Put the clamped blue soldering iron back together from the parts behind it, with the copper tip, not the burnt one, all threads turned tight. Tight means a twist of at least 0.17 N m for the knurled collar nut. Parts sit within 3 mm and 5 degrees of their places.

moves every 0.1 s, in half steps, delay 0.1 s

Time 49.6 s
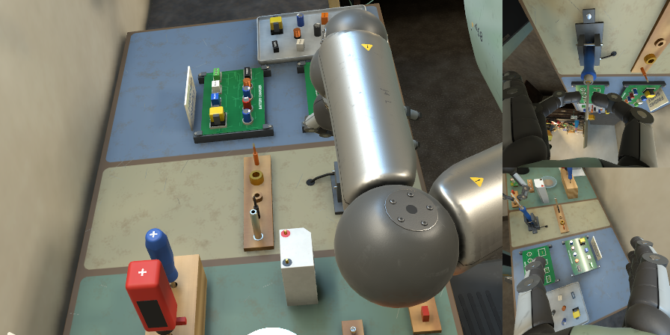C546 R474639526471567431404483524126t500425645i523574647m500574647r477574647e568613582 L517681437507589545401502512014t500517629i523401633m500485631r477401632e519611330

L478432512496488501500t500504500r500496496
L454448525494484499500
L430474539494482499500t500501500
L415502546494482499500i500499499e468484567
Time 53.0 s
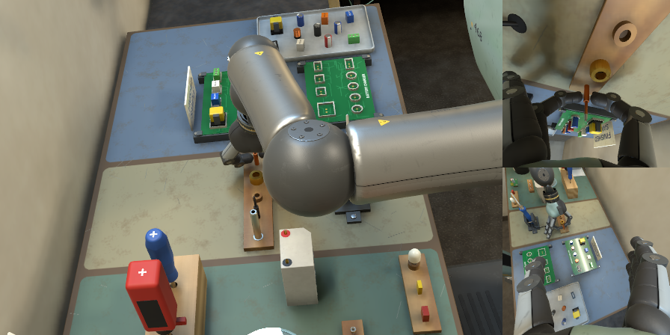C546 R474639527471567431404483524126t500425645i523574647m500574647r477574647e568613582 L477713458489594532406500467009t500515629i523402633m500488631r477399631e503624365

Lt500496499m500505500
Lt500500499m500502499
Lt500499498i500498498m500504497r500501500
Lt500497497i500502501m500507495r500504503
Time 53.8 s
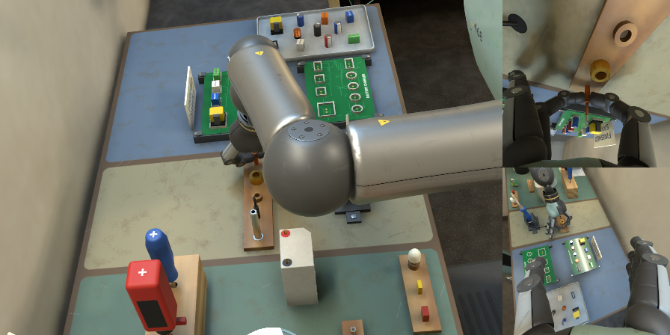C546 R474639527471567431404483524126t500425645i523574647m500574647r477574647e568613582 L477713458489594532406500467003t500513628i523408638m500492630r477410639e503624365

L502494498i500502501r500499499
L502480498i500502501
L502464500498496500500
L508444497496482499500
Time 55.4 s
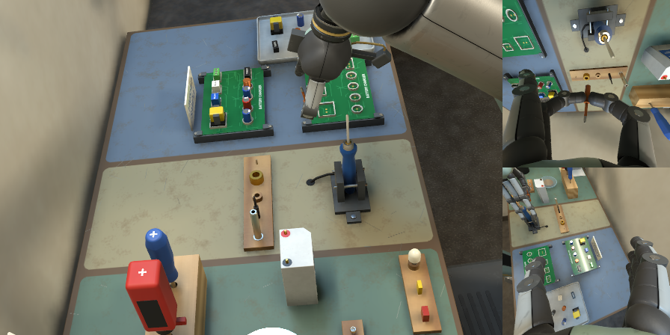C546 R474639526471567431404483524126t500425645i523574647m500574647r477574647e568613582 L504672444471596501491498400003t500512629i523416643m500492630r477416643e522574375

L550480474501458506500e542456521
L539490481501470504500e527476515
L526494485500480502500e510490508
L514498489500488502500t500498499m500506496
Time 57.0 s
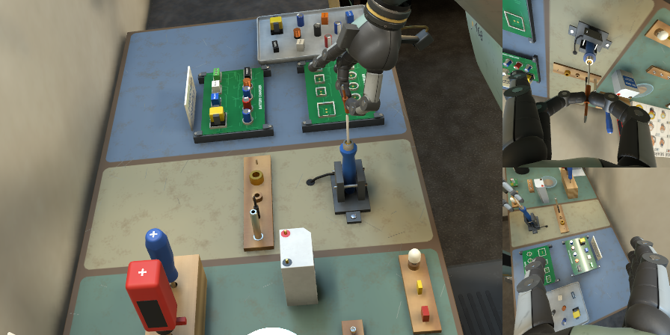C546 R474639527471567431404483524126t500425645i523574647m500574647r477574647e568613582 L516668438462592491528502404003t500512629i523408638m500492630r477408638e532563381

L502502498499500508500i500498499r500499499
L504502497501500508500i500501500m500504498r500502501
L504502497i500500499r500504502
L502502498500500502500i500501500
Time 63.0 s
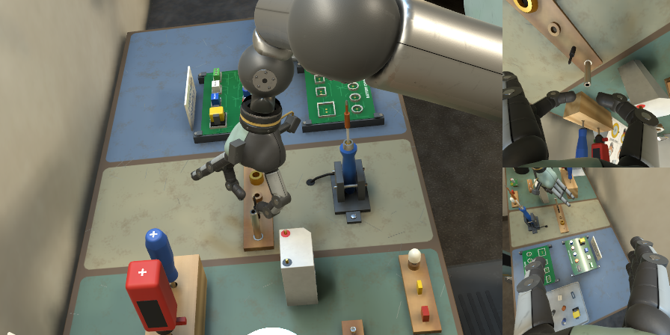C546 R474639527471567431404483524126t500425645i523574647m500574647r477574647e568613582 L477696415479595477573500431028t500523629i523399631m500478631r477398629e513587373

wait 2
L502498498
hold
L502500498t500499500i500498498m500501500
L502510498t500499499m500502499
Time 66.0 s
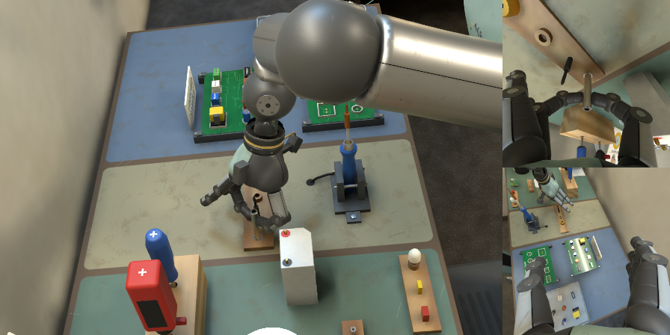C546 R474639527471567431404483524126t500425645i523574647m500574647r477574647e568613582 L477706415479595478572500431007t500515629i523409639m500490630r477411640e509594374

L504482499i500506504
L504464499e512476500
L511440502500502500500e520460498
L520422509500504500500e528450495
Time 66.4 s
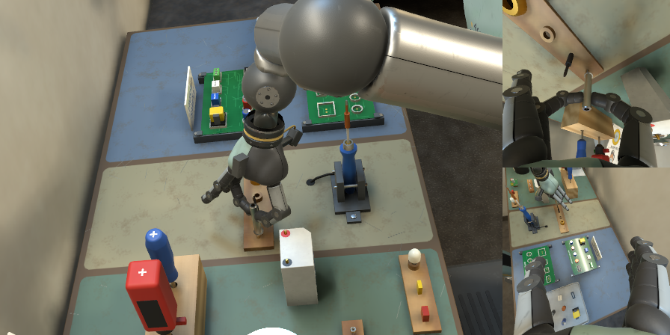C546 R474639526471567431404483524126t500425645i523574647m500574647r477574647e568613582 L477701415479595478572500431007t500515629i523415642m500490630r477416643e511591373

L536414518500506500500i500500499r500496497e532446496
L551414525500508500500e537444503
L560416530500508500500i500501500e550430515
L565416533500508500500i500504502e557430520
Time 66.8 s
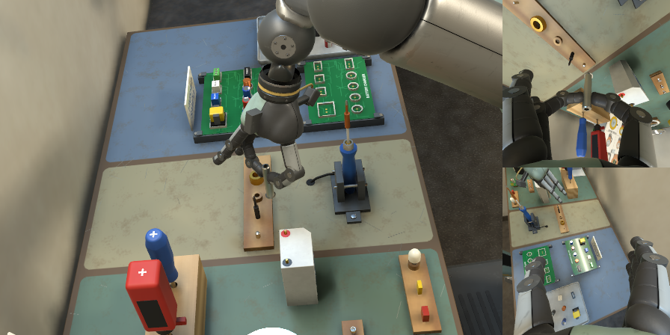C546 R474639526471567431404483524126t500425645i523574647m500574647r477574647e568613582 L485683420477595479569500427007t500515629i523416642m500490630r477416643e518579372

L567418534500508500500i500506503e552442515
L567422534500506498500e545454512
L567424534500506498500e554450517
L570430536500508500500e565446523
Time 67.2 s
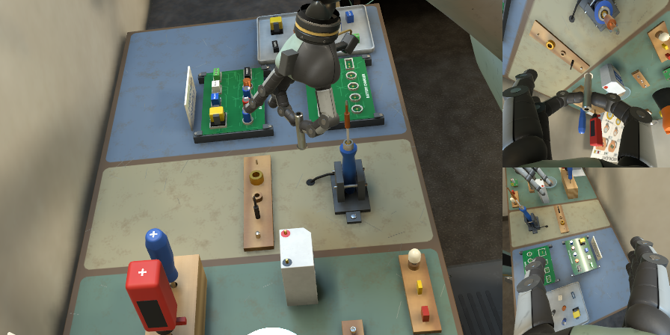C546 R474639527471567431404483524126t500425645i523574647m500574647r477574647e568613582 L499665428476595480565500424007t500515629i523421645m500490630r477417643e530566375

L567444534500506500500e555458520
L562460529500504498500e536474518
L547474524500504498500
L531488515
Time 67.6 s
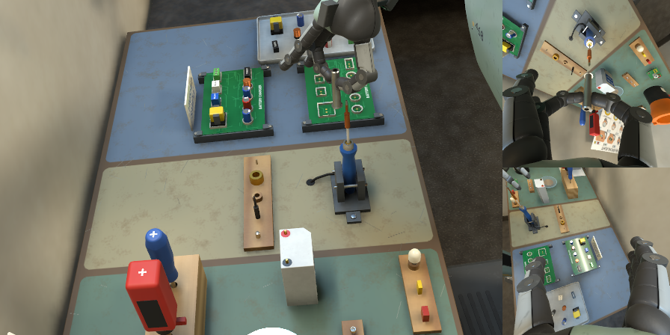C546 R474639527471567431404483524126t500425645i523574647m500574647r477574647e568613582 L513654435475595481561500421007t500515629i523422645m500490630r477417643e542556379

L518496507500502500500
L511498502
L506498501
hold
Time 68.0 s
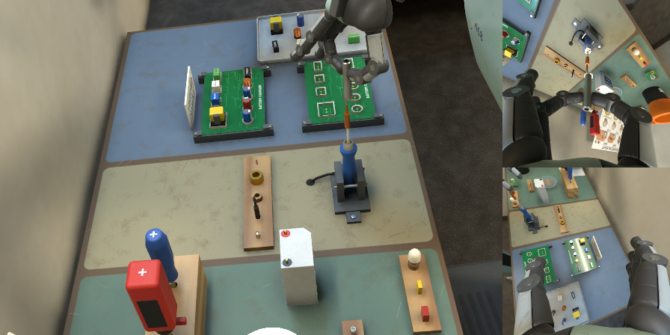C546 R474639527471567431404483524126t500425645i523574647m500574647r477574647e568613582 L516653437475595481560500420007t500515629i523422645m500490630r477417643e543555381

hold
hold
L502500498502500500500
L500504498504500499500
L497508496506500499500
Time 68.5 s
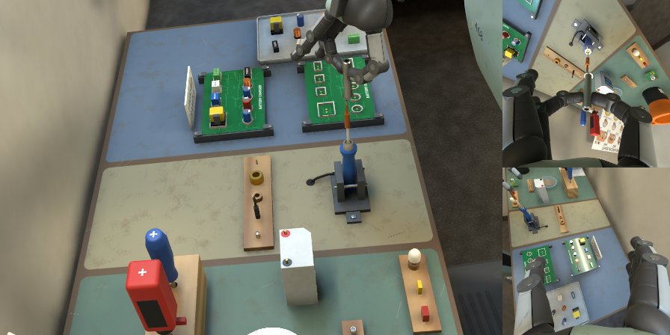C546 R474639527471567431404483524126t500425645i523574647m500574647r477574647e568613582 L516654437475595482560501420007t500515629i523422645m500490630r477417643e543556380

L497510496
L500508498
L504510499502500500500
L504510499
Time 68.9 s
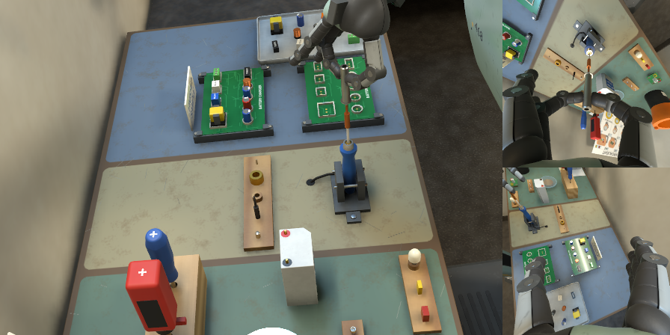C546 R474639526471567431404483524126t500425645i523574647m500574647r477574647e568613582 L515656437476596484560502420007t500515629i523422645m500490630r477417643e541557379

L502510498
L502510498
L502510498
L504510497
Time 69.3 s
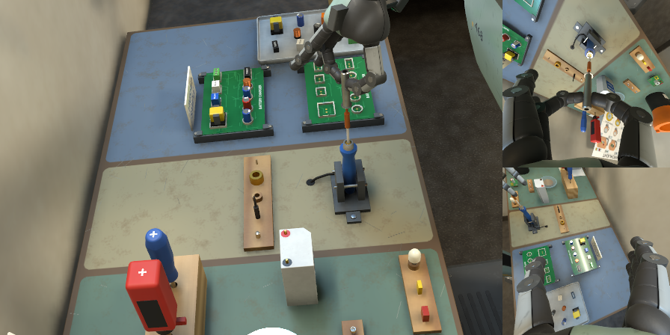C546 R474639527471567431404483524126t500425645i523574647m500574647r477574647e568613582 L515658437476596485560503420007t500515629i523422645m500490630r477417643e539558379

L504510497
L502510498
L502510498500500502500
L502510500
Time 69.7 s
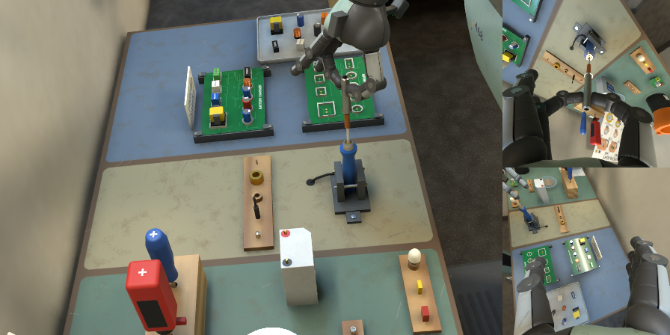C546 R474639527471567431404483524126t500425645i523574647m500574647r477574647e568613582 L515661437476596485560503420007t500515629i523422645m500490630r477417643e538559380

L504510499
L504510497
L502510498
L502510498
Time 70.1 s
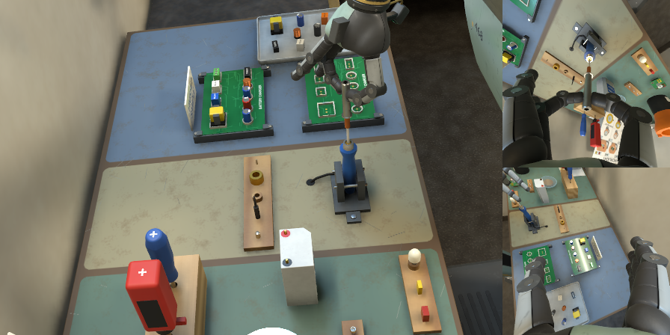C546 R474639527471567431404483524126t500425645i523574647m500574647r477574647e568613582 L515663437475596485560503420007t500515629i523422645m500490630r477417643e537560381

L504510499
L504510499
L502510498
L502510498
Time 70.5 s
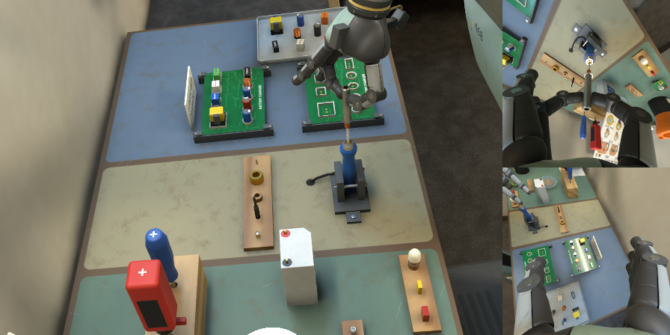C546 R474639527471567431404483524126t500425645i523574647m500574647r477574647e568613582 L515666437475596485560503420007t500515629i523422645m500490630r477417643e535561382

L502510498
L502510498e499502508
L504510497
L504508497
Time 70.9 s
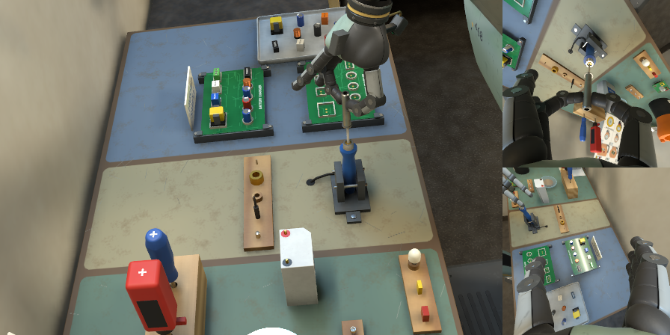C546 R474639526471567431404483524126t500425645i523574647m500574647r477574647e568613582 L515668437475596485560503420007t500515629i523422645m500490630r477417643e534562382

L502510500
L502510500
L502510498
L502510498
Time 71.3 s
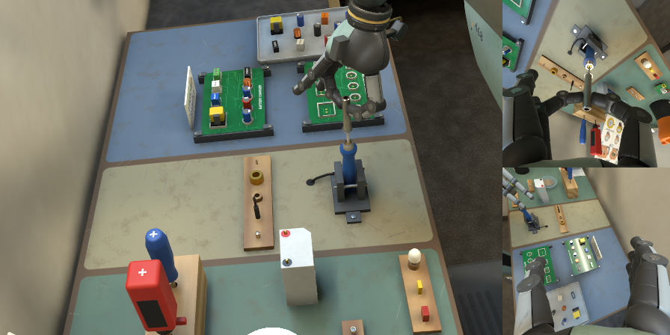C546 R474639527471567431404483524126t500425645i523574647m500574647r477574647e568613582 L515671437475596485560503420007t500515629i523422645m500490630r477417643e533563383

L504510497
L504510497
L502510498
L502510500
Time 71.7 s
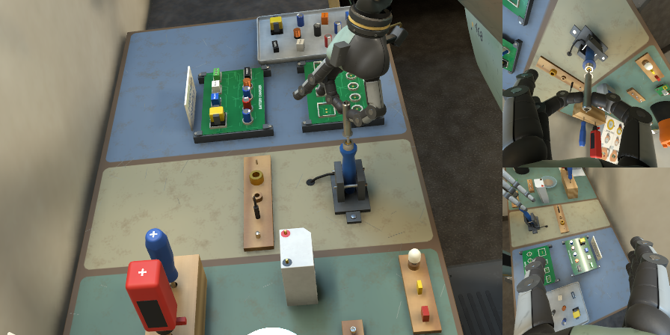C546 R474639527471567431404483524126t500425645i523574647m500574647r477574647e568613582 L515673437475596485560503420007t500515629i523422645m500490630r477417643e532564384

L502510500
L502510498
L504510497
L504510497
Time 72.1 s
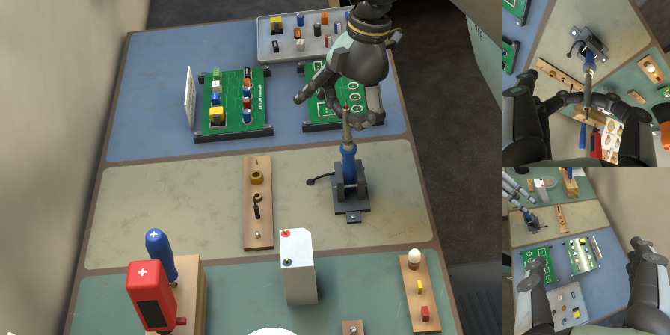C546 R474639527471567431404483524126t500425645i523574647m500574647r477574647e568613582 L515676437475596485560503420007t500515629i523422645m500490630r477417643e531565385

L502510498
L502508498
hold
hold
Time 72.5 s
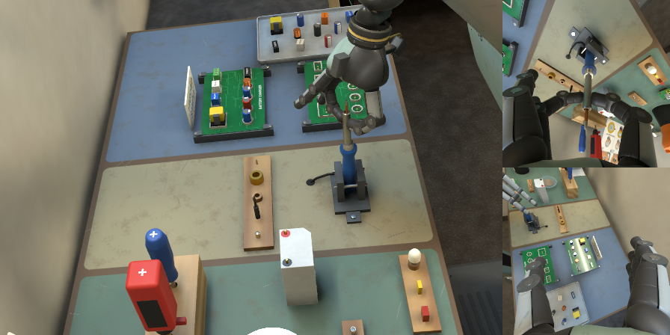C546 R474639527471567431404483524126t500425645i523574647m500574647r477574647e568613582 L515678437475596485560503420007t500515628i523422645m500490630r477417643e530566386

Lt500496499m500508495r500497498
Lt500502505i500497499m500502502
Lt500519516i500489494m500482515r500489493
Lt500544519i500483489m500454520r500483488
Lt500554511i500482488m500442512
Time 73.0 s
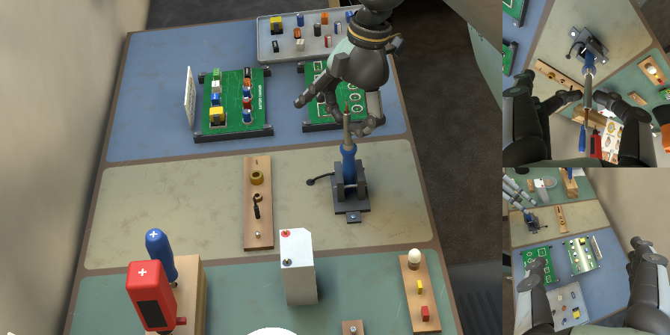C546 R474639527471567431404483524126t500425645i523574647m500574647r477574647e568613582 L515678437475596485560503420024t500523639i523416642m500482640r477413641e530566386

Lt500544502i500485489m500458502r500491493
Lt500526497m500479497r500496496
Lt500512497m500489497r500496496
hold
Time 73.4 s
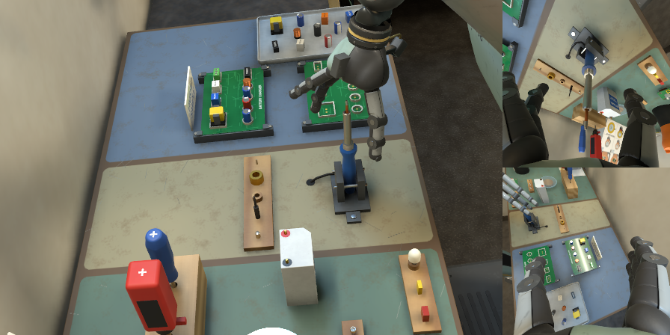C546 R474639527471567431404483524126t500425645i523574647m500574647r477574647e568613582 L515678437475596485560503420123t500572646i523399630m500431648r477401632e529566386

L500496500t500501499m500500499
L492482501502498498500t500497499m500506500
L480468504505496495500t500493499m500509500
L453470511507494493500t500491500m500510500e498500480
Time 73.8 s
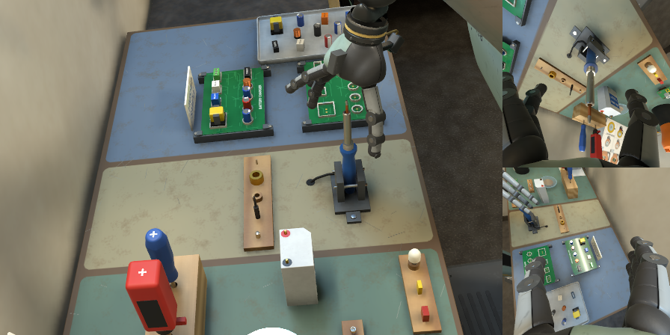C546 R474639527471567431404483524126t500425645i523574647m500574647r477574647e568613582 L514675438476596485561503421122t500572645i523398630m500432647r477398629e530566385

L426482516508492490500t500490500m500510500e488510492
L410504521510492490500t500490500m500511500
L407526523510492490500t500492500m500511500
L411546523510492488500t500494500m500511500
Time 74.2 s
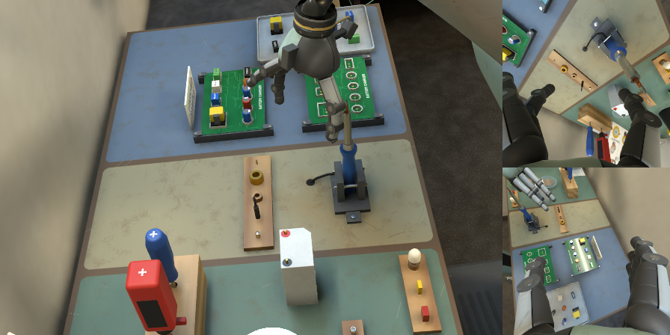C546 R474639527471567431404483524126t500425645i523574647m500574647r477574647e568613582 L497674442485598491566503425098t500560645i523398629m500445647r477398629e527568382

L420558519508490490500t500494500m500511500
L434572516508490490500t500493500m500512500e456562524
L447580512510492490500t500492499m500512500e459564522
L465576508508492490500t500491500m500512500
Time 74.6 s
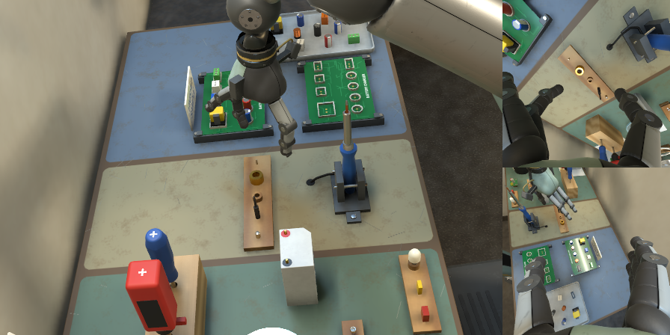C546 R474639527471567431404483524126t500425645i523574647m500574647r477574647e568613582 L481688447495600496571501430078t500554645i523398629m500458647r477398629e517581387

L480568504507494493500t500491500m500512500
L492552501505496495500t500491500m500505500
L500532498t500491500m500505500
L502518498502498500500t500491500m500504500
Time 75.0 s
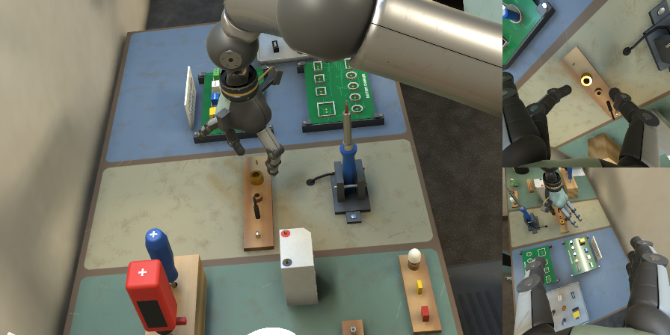C546 R474639526471567431404483524126t500425645i523574647m500574647r477574647e568613582 L477702448501600500574500433057t500544645i523398629m500469647r477398629e510593388

L502508500t500490500
Lt500489500
Lt500498499m500504499
L504498497t500496499i500503503m500508498r500503503
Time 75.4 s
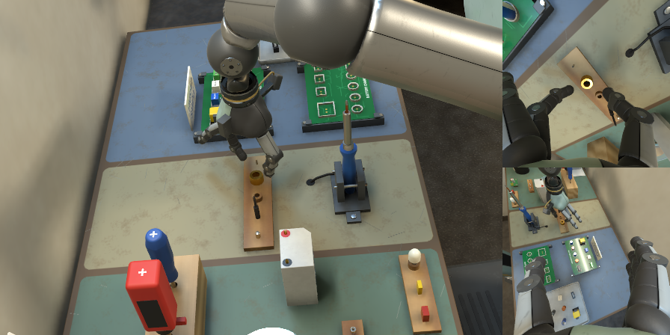C546 R474639527471567431404483524126t500425645i523574647m500574647r477574647e568613582 L477704448501600500575500433043t500534645i523398629m500473647r477398629e509595388

Lt500497500i500499500m500499500r500499500
Lt500498500m500501500
L502508498m500497501r500499499
L501520496t500497500
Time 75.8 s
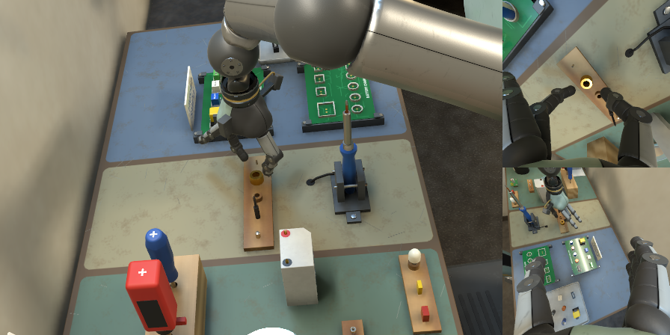C546 R474639527471567431404483524126t500425645i523574647m500574647r477574647e568613582 L477704448500600501575500433038t500532645i523398630m500476646r477398630e509595388

L501528496t500498500m500502500
L502530498t500494499i500501501m500509498r500501500
L502526498t500498500i500499499m500499500r500498498
L502518498t500498500r500496496e498508511
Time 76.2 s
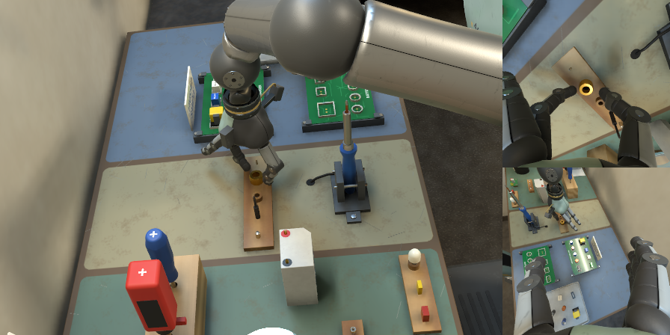C546 R474639527471567431404483524126t500425645i523574647m500574647r477574647e568613582 L477710447501600500575500433031t500528645i523399631m500479646r477401632e508599389

Lm500495501r500496496e499502508
L504502499i500498498r500496496
hold
L502498498t500499500m500501500r500496497
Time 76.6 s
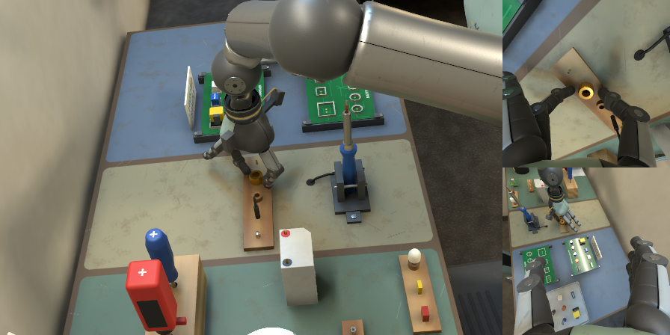C546 R474639527471567431404483524126t500425645i523574647m500574647r477574647e568613582 L477712447501600500574500433035t500527645i523399631m500475646r477401632e507600389

Lt500496500i500498498m500504500
Lm500505500
Lt500496500
Lt500496500m500505500
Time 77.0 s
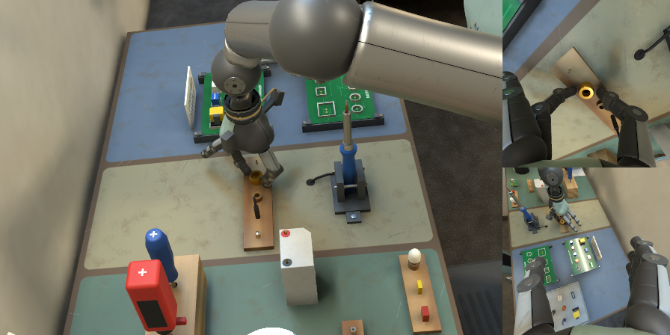C546 R474639527471567431404483524126t500425645i523574647m500574647r477574647e568613582 L477712447501600500574500433028t500524645i523400631m500479646r477398630e507600389

Lt500496500m500505500
Lt500496500m500505500
Lt500501500m500501500
Lt500497499i500499499m500506498r500501501
Lt500493497i500502501m500512495r500505504
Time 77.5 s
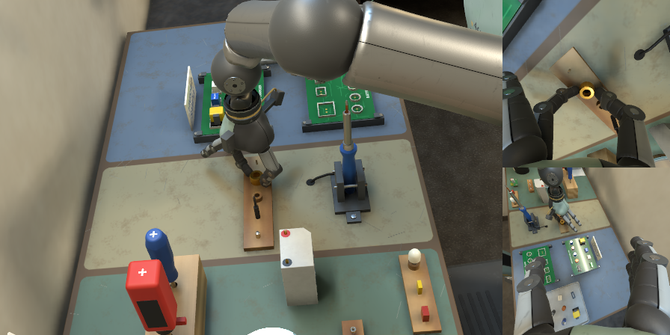C546 R474639527471567431404483524126t500425645i523574647m500574647r477574647e568613582 L477712447500600500574500433022t500522645i523400631m500482647r477397629e507600389

Lt500489496i500505504m500516493r500506505
Li500506505m500514494r500506505
Li500505504m500514495r500506505
Li500503502r500506505
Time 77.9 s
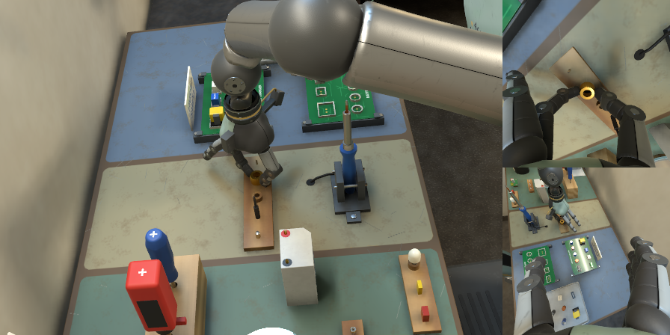C546 R474639527471567431404483524126t500425645i523574647m500574647r477574647e568613582 L477712447501600500574500433019t500521644i523406637m500484646r477403634e507600389

Lt500490497i500503502r500507505
hold
L504484499500502502500i500503502
L506466497500506502500r500503502
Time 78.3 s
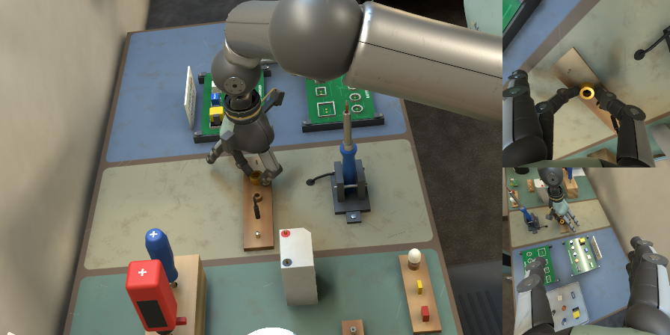C546 R474639527471567431404483524126t500425645i523574647m500574647r477574647e568613582 L477712447501600500574500433019t500520644i523410639m500484646r477410639e507600389

L517444495500512500500r500504502
L531428490500518500500
L546418487500520500500e531436478
L556414486500522500500r500504502
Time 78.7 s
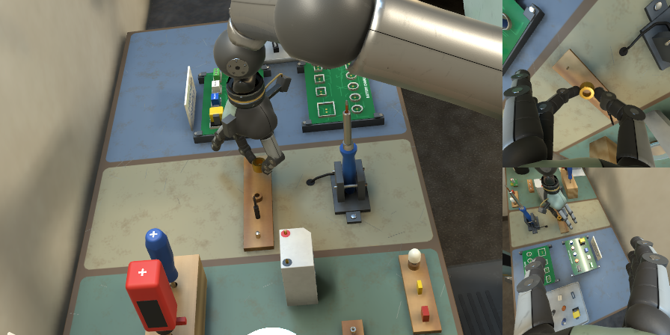C546 R474639527471567431404483524126t500425645i523574647m500574647r477574647e568613582 L480702447500600501569501427019t500520644i523413641m500483646r477415642e510592386

L560414485500524500500
L560414485500524500500
L562416482498524500500r500503501e546442471
L564420482498524500500e548444473
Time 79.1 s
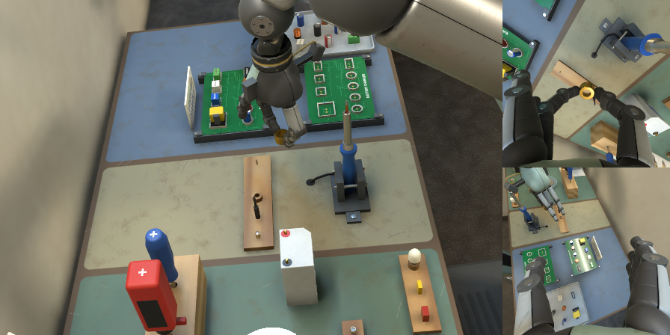C546 R474639527471567431404483524126t500425645i523574647m500574647r477574647e568613582 L492683444499600501555501416019t500520644i523413641m500483646r477418643e519578378

L568420483500524498500r500503501e549450469
L570426483500522498500e547456469
L566442482498520500500
L558458483498516500500
